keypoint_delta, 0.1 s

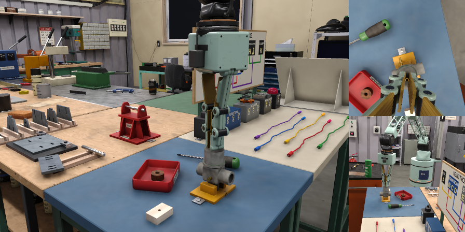R 91 223 636, 0 100 0, 44 0 -90, 7. Camera 359, 0 25 97, 100 1 0

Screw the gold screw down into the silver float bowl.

R500500500496500508504500493
